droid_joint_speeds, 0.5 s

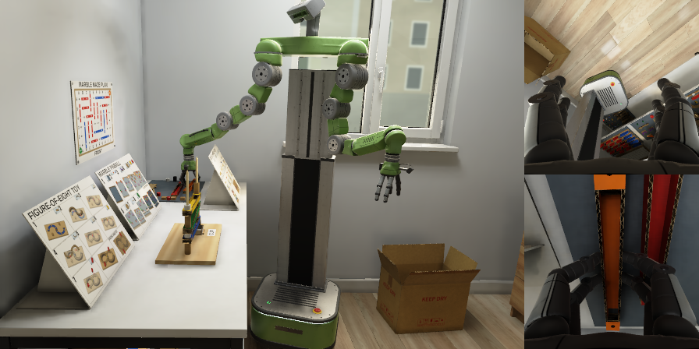R joints 106 27 20 22 24 -86 -3, -55 -666 785, 0 5 -100, 23 -97 -5, 24, tips 18 -20 146, 18 20 146, -18 20 146, -18 -20 146. L joints 50 -28 29 109 123 143 -131, 245 396 921, 0 0 -100, 91 -41 0, 126, tips 18 74 147, 18 -74 147, -18 -74 147, -18 74 147. Torso joints 827. Base. Camera 1919 273 1350, -94 -25 -22, -26 96 4

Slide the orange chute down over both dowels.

[-0.02, -0.20, 0.28, 0.09, 0.09, -0.22, 0.07, 0.93, 0.000, 0.002, -0.002, 0.000, 0.000, -0.002, 0.000, -0.001, -0.002, 0.000, 0.000, 0.000, 0.00, 0.00, 0.00, 0.00, 0.00, 0.00, 0.00, 0.00, 0.000, 0.000, 0.000, 0.000, 0.000, 0.000, 0.000, 0.000, 0.000, 0.000, 0.000, 0.000, 0.000, 0.000, 0.000, 0.000]
